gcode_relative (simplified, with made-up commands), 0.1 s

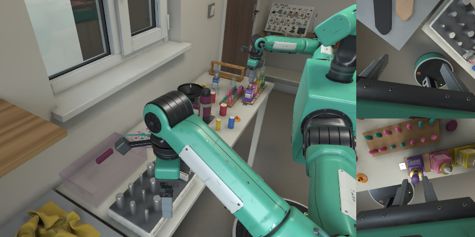R 364 -481 147, 0 1 -100, -21 -98 -1, 28. L 419 555 315, 1 2 -100, 35 -94 -1, 110. Base. Camera 253 912 783, 31 -77 -56, -93 -37 0

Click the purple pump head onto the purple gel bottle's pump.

T1 G91 G1 X0.5 Y0.0 Z-2.3
